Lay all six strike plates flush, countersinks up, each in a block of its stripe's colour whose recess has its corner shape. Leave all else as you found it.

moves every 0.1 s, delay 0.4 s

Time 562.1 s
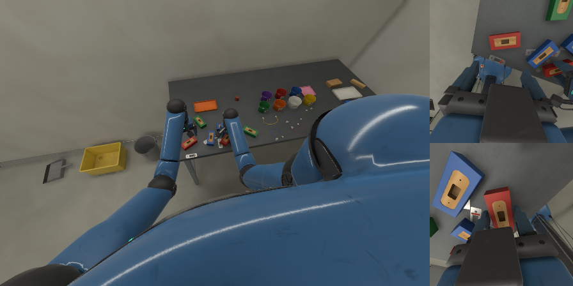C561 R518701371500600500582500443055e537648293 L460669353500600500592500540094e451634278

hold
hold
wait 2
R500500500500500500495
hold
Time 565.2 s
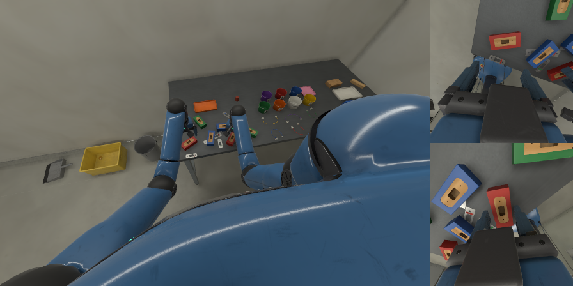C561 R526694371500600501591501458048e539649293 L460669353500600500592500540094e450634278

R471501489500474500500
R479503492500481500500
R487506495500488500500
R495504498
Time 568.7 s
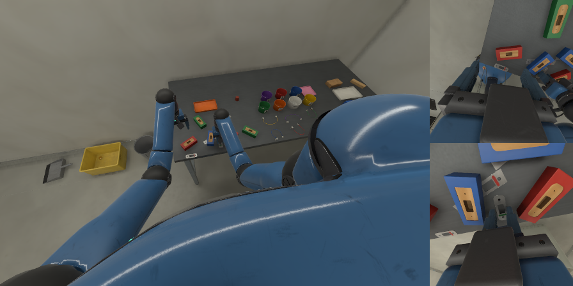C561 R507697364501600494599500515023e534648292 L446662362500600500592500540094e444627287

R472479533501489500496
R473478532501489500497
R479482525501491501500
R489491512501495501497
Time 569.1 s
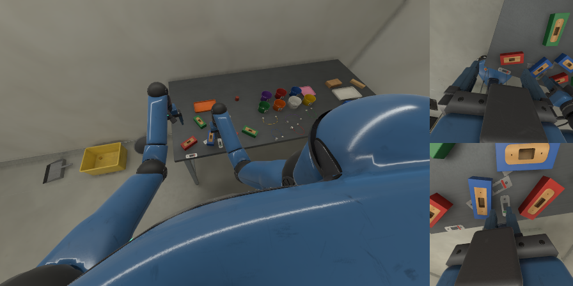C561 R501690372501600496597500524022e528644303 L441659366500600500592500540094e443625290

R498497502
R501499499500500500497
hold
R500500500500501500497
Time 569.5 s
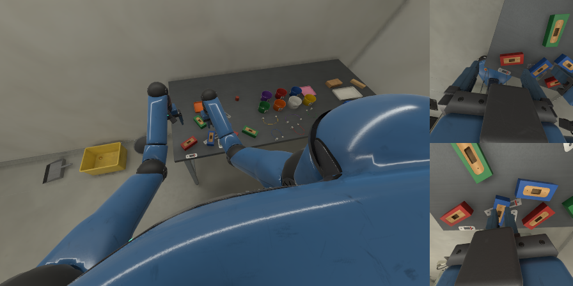C561 R491682384501600497593500538013e522637313 L441660366500600500592500540094e443625289

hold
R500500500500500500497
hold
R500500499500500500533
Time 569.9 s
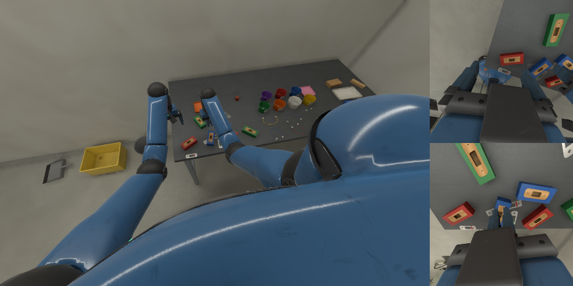C561 R490681384501600497593500538005e522637314 L441660366500600500592500540094e443625289

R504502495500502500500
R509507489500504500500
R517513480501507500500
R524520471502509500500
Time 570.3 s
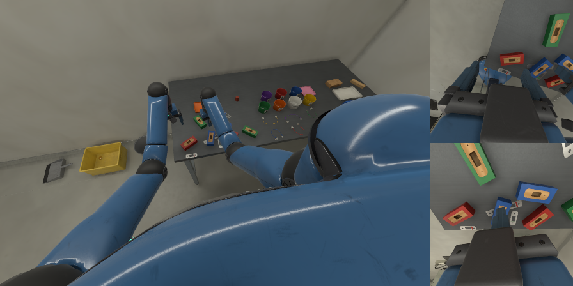C561 R491681384501600497593500537000e522637313 L441660366500600500592500540094e443625289

R527522468501510501500
R527520469501511501500
R521516476501509500500
R513511485500505500500
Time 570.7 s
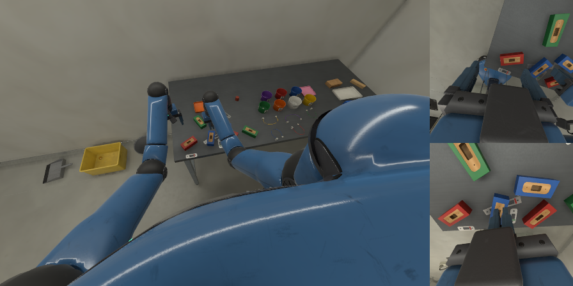C561 R496686377501600498595500530022e528643303 L441660366500600500592500540094e443625289

R506506493500502500500
hold
hold
hold
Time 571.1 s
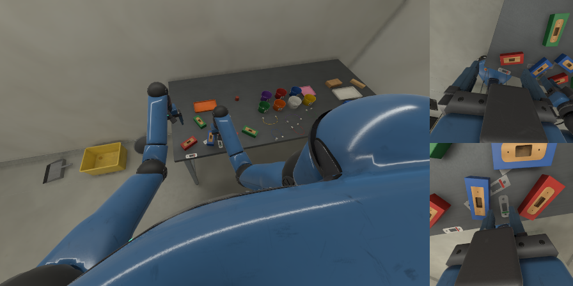C561 R506694366500600500599500516033e534649291 L441659366500600500592500540094e442625290

R500508499
R500516498500501499500
R500518499
R500517500500500500500
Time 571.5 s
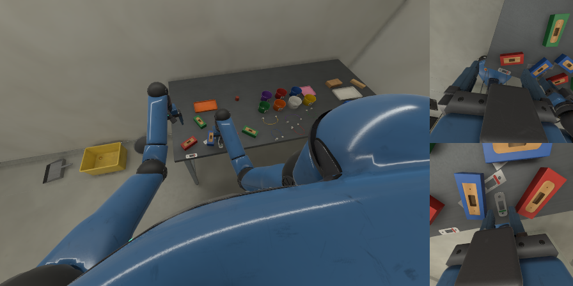C561 R507695364500600500599500515033e535649290 L441660366500600500592500540094e443625289

R500514500
R500509500
R500504499
hold
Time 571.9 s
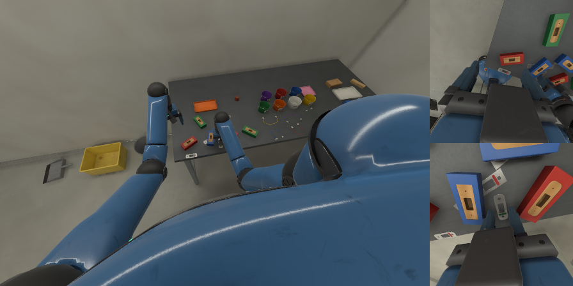C561 R507702364501600500599499514033e535649289 L441660366500600500592500540094e443625289

hold
R501501499500500500497
hold
hold
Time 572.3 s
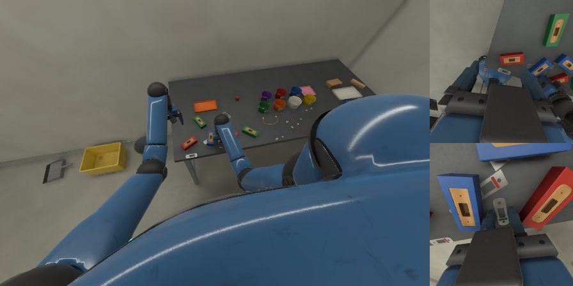C561 R507705364500600500599500514033e535649289 L441660366500600500592500540094e443625289

R500501499499500500496
hold
R500501500500500500497
hold
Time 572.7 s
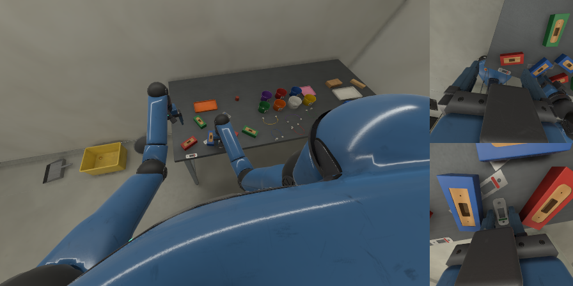C561 R507705364500600500599500514030e535649289 L441660366500600500592500540094e443625289

R500501500500500500497
hold
hold
hold
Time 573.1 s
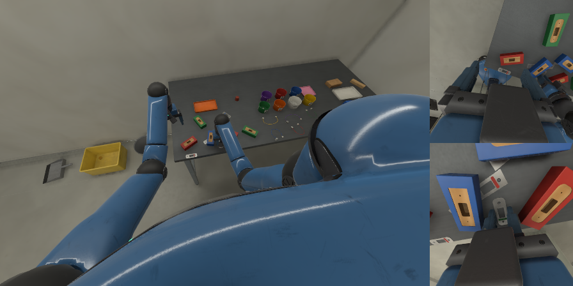C561 R507705364500600500599500514025e535649289 L441660366500600500592500540094e443625289

hold
R500501500495500499500
R500499500491500498500
R500493500493500499500
R500485500498500500500
R500476501502500500500
R499472501504499500500
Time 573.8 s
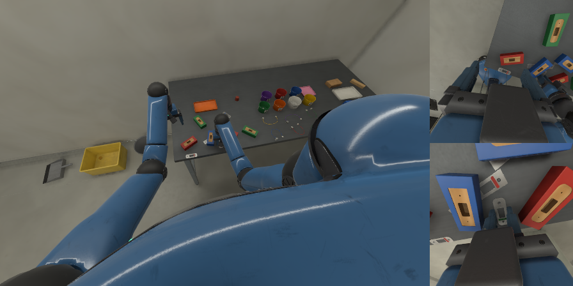C561 R507705364501600495599500514025e533648293 L441659366500600500592500540094e443625290

R495479506504498500500
R489487512502496500500
R481486522500492501500
R475481530500490501500
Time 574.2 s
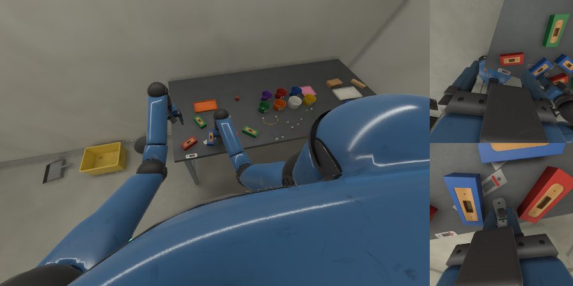C561 R507697364501600493599500515025e533648293 L441660366500600500592500540094e443625289

R473478533501489500500
R473478532501489500500
R473478531501489501500
R473478531502489501500
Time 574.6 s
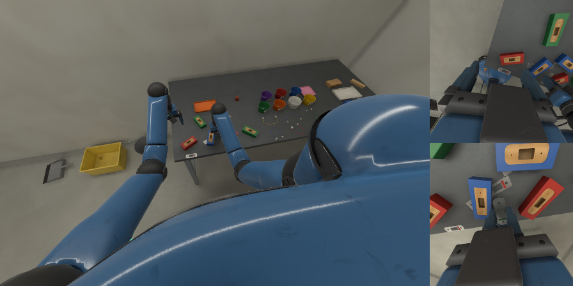C561 R501690372501600496597500524025e528644303 L441659366500600500592500540094e443625290

R473478532502489501500
R473478532501488500500
R474479530501489500500
R476481527501491501500
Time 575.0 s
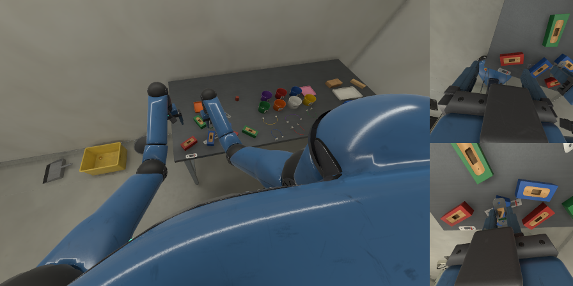C561 R489680386501600497592500540025e520633317 L441660366500600500592500540094e443625289

R483486520501493501500
R490491512501495501500
R496496505
hold
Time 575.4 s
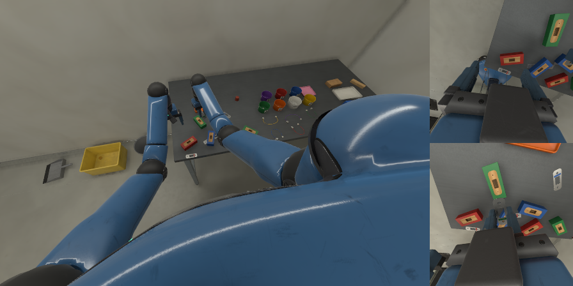C561 R477671400501600499584500555025e511618331 L441660366500600500592500540094e443625289

hold
hold
hold
R499503500e500504500 L500504500e500504500
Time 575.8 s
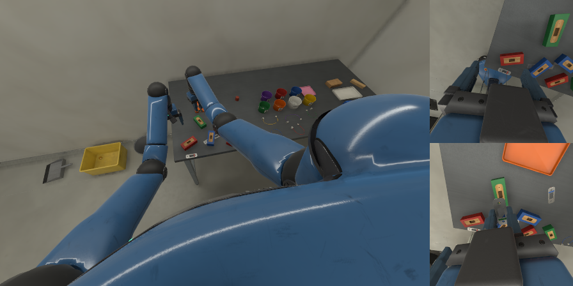C561 R473668405500600500580500560025e509613334 L441660366500600500592500540094e443625289

R500510499e500511500 L500511500e500511500
R500518499e500518500 L500517499e500517500
R500523500e500520500 L500523500e500521499
R500524501e500520500 L500525500e500521499
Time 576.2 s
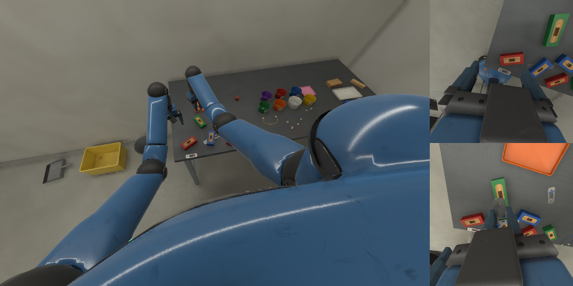C561 R473668405500600500580500560025e509613334 L441660366500600500592500540094e443625289

R500522500e500520500 L500523500e500521499
R500519500e500520500 L500519500e500520500
R500519499e500520500 L500519499e500520500
R500518499e500520500 L500518499e500519500
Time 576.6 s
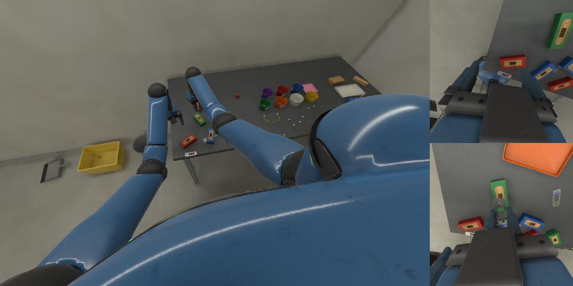C561 R473669405500600500580500560025e509613334 L441661366500600500592500540094e443625289

R500518500e500520500 L500518500e500519500
R500520500e500520500 L500519500e500520500
R500518500e500520500 L500519500e500520500
R500513500e500520500 L500513500e500519501
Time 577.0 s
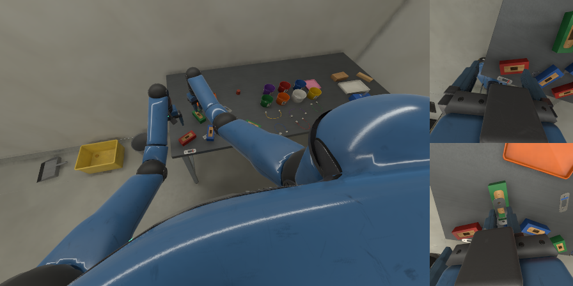C561 R473670405500600500580500560025e509613334 L441661366500600500592500540094e443625289

L500505500
hold
hold
hold
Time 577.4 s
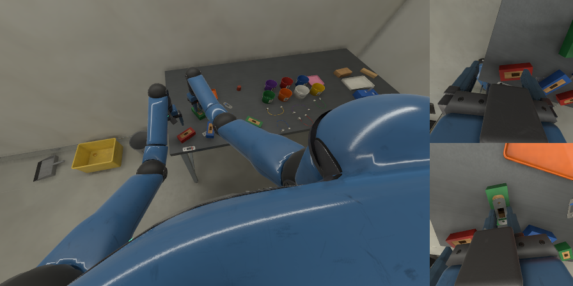C561 R473668405500600500580500560025e509613333 L441660366500600500592500540094e443625289

hold
R501504499
R501506499
R500505499
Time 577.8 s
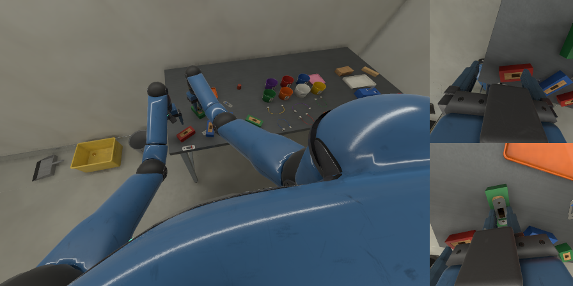C561 R473668405500600500580500560025e509613334 L441660366500600500592500540094e443625290

R500503499500500500505
hold
hold
hold
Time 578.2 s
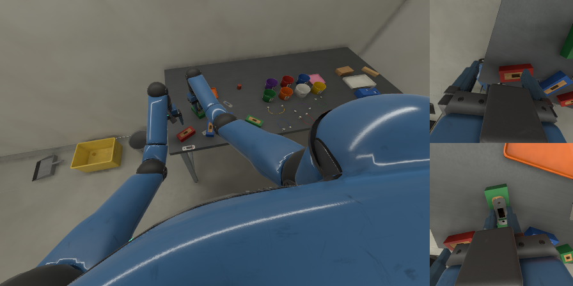C561 R473670404500600500580500560025e509614333 L441660366500600500592500540094e443625289

hold
hold
R498499499
R497499499
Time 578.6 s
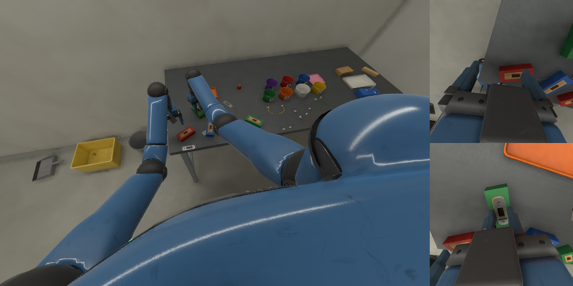C561 R473670404500600500580500560030e509614333 L441660366500600500592500540094e443625289

R497499499
R498499497
R505498494
R512497489501500500479
R519498480 L501499499
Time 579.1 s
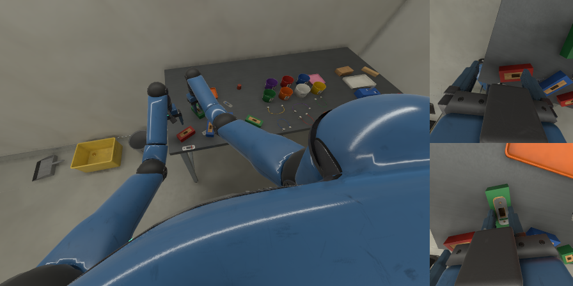C561 R472670404500600500580500560030e509613333 L441660366500600500592500540094e443625289

R521500473
R514502481
R505503493
R499503500
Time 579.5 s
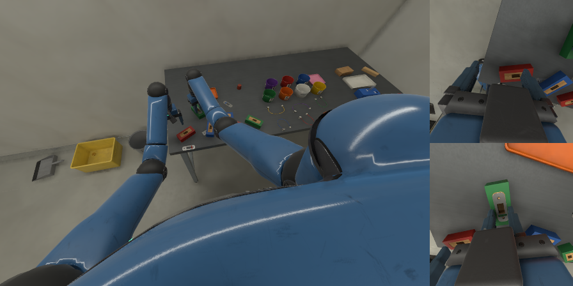C561 R475669400500600501580499560030e512622328 L441660366500600500592500540094e443625289

R498502502
R498500503
R498499503
R497499504
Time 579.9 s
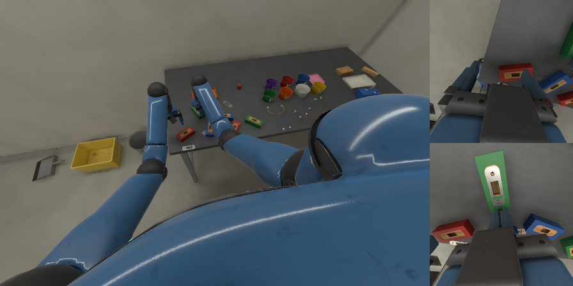C561 R480670394500600501580499560007e515627324 L441659366500600500592500540094e443625290

R497498504
R498496503
R497493503500500500526
R491493512
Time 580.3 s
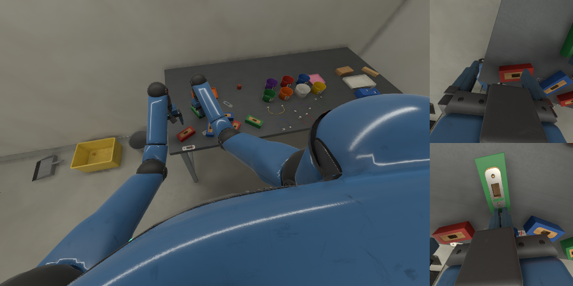C561 R479670395500600500580499560007e514625325 L441660366500600500592500540094e443625289

R483493523
R480495527
R481498525
R488500516
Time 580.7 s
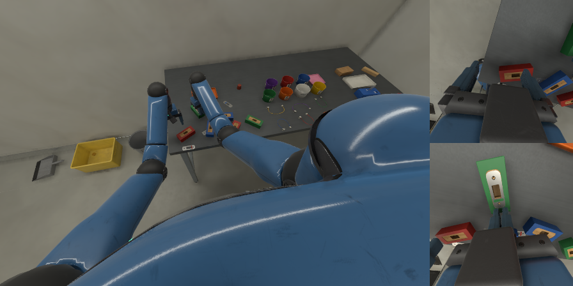C561 R477668399500600500580500560007e512621328 L441660366500600500592500540094e443625289

R496499505
hold
hold
hold
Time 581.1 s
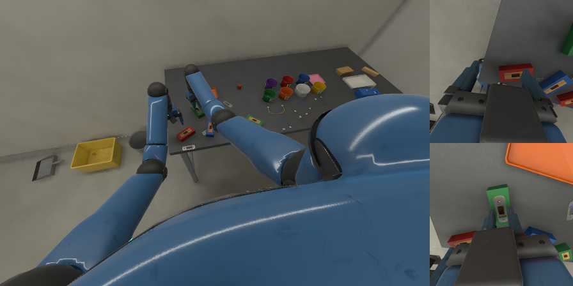C561 R470667408501600500580500560033e506605338 L441660366500600500592500540094e443625289

hold
R500500500500501500500
R501501498500502500500
R507505489
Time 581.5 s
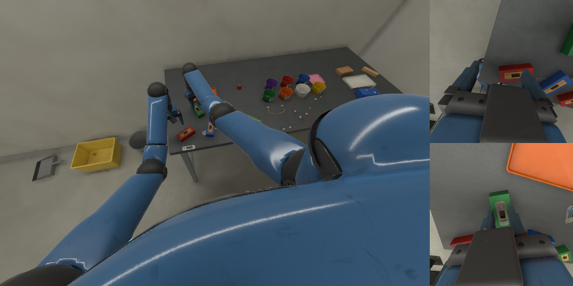C561 R469666409500600500580500560033e506605338 L441659366500600500592500540094e443625289

R513508481
R510507485
R503505495
R499502499
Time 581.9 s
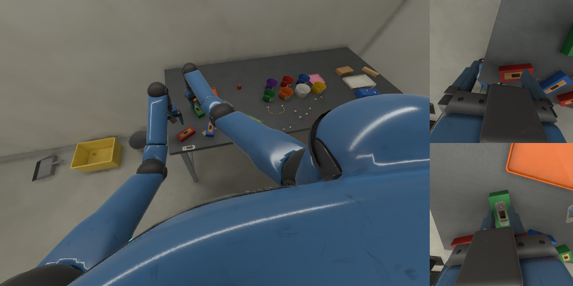C561 R470667408500600500581500558033e507609336 L441660366500600500592500540094e443625289

R497500499
R497500498
R499499497
R505497495
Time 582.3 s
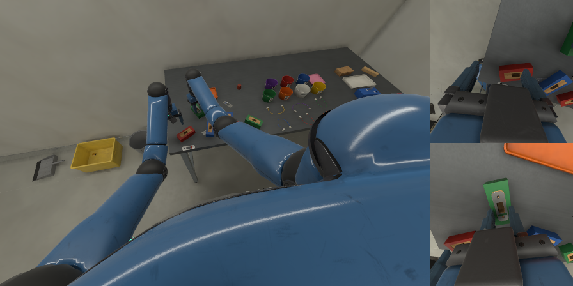C561 R473670403500600500581500558033e509615332 L441659366500600500592500540094e443625289

R511496493500500500476
R515498486
R516500480 L500500500
R511502485
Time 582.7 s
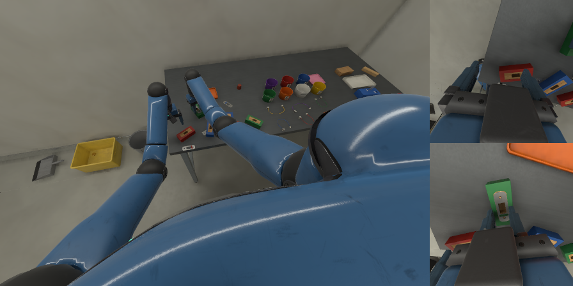C561 R472670402500600500581499558033e510617331 L441660366500600500592500540094e443625289

R504503494499500500500
R499503500
R498501502
R498500503
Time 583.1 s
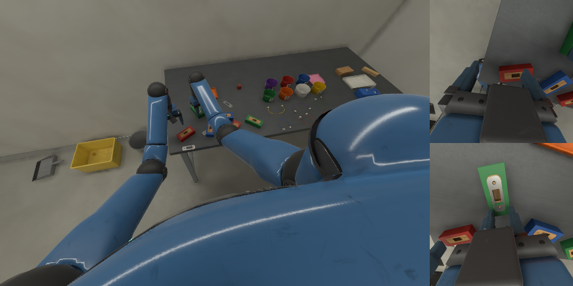C561 R478669396500600501581499558031e514625325 L441660366500600500592500540094e443625289

R498499503
R497499503
R497498504
R498496503
